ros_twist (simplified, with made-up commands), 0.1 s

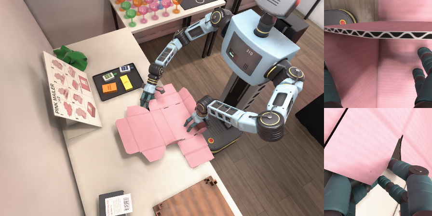R 600 -150 841, 61 46 -64, 52 38 77, 0, tips 19 -5 130, 19 9 131, -19 6 130, -19 -7 130. L 396 102 834, 3 0 -100, 100 -9 3, 111, tips 19 65 130, 19 -63 131, -19 -65 131, -19 65 131. Base. Camera 836 417 1886, -26 -42 -87, -86 50 2

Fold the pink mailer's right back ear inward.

right_twist: {linear: {x: -0.031, y: 0.013, z: 0.032}, angular: {x: 0.02, y: 0.09, z: 0.17}}
right_gripper: {position: 0.000}
right_thumb: {thumb_x: 0.000, thumb_y: 0.000, thumb_z: 0.000}
right_index: {index_x: 0.000, index_y: -0.024, index_z: -0.007}
right_middle: {middle_x: 0.000, middle_y: -0.021, middle_z: 0.000}
right_ring: {ring_x: 0.000, ring_y: 0.020, ring_z: 0.000}
left_twist: {linear: {x: 0.000, y: 0.000, z: 0.000}, angular: {x: 0.00, y: 0.00, z: 0.00}}
left_gripper: {position: 0.096}
left_thumb: {thumb_x: 0.000, thumb_y: 0.000, thumb_z: 0.000}
left_index: {index_x: 0.000, index_y: 0.000, index_z: 0.000}
left_middle: {middle_x: 0.000, middle_y: 0.000, middle_z: 0.000}
left_ring: {ring_x: 0.000, ring_y: 0.000, ring_z: 0.000}
cmd_vel: {linear: {x: 0.000, y: 0.000}, angular: {z: 0.00}}
